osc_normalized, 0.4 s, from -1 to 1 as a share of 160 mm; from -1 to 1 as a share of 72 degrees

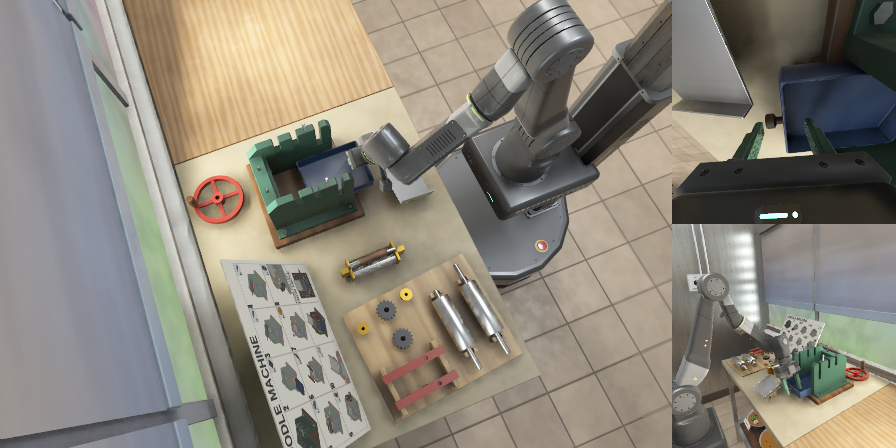R 491 -133 46, 5 -38 -92, 100 1 5, 58. Base. Camera 729 362 1144, -9 -30 -95, -93 37 -3

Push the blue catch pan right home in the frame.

[0.096, 0.097, 0.050, 0.098, -0.110, 0.036, -0.06, 0.000, 0.000, 0.000]
